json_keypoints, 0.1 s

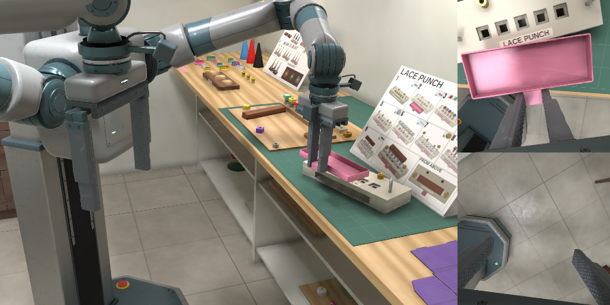R 400 -451 1072, 0 0 -100, 0 -100 0, 128. L 604 86 902, 0 1 -100, 77 -63 -1, 27. Base. Camera 774 -987 1382, -32 86 -39, 94 35 0
{"right": {"points": [400.3, -451.7, 1191.5, 400.0, -377.5, 1071.6, 400.1, -525.5, 1071.4]}, "left": {"points": [604.9, 84.8, 1022.4, 622.5, 70.8, 902.3, 586.2, 100.4, 902.6]}, "base": [0.0, 0.0, 0.000]}

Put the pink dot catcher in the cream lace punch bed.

{"right": {"points": [400.2, -451.4, 1191.6, 400.0, -377.2, 1071.7, 400.1, -525.2, 1071.5]}, "left": {"points": [609.5, 70.7, 1002.5, 618.1, 64.9, 882.5, 601.3, 76.1, 882.5]}}
